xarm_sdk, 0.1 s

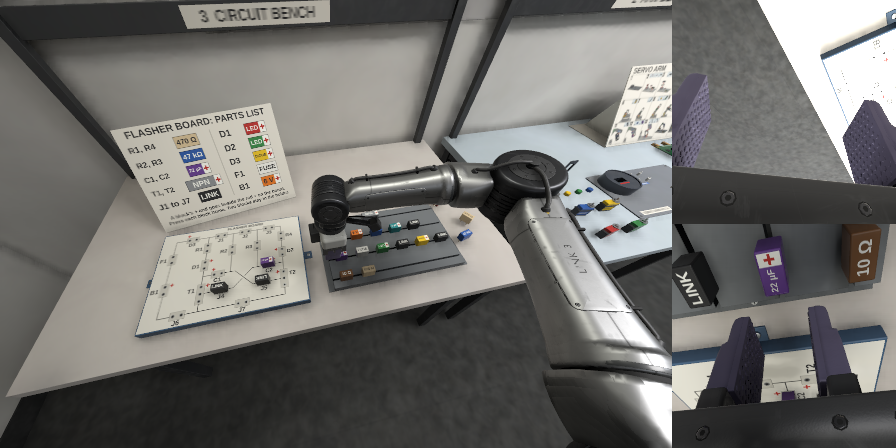R 509 -149 68, 0 0 -100, -98 22 0, 34. L 526 452 264, 0 0 -100, 64 -77 0, 94. Base. Head -25 52. Camera 228 -32 554, 56 -26 -79, -42 -91 0
right.set_servo_cartesian([509.5, -149.2, 68.0, -179.9, 0.2, -102.7])
right.set_gripper_position(306)
left.set_servo_cartesian([525.6, 451.7, 264.2, 179.9, -0.2, 39.8])
left.set_gripper_position(850)
base.move(0.0, 0.0, 0.0)
head.move(-24.9, 51.9)

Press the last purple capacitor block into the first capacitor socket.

right.set_servo_cartesian([505.8, -176.1, 60.0, -180.0, 0.0, -102.7])
left.set_servo_cartesian([525.7, 452.2, 264.2, 179.9, -0.2, 39.8])
base.move(-0.1, 0.0, 0.0)
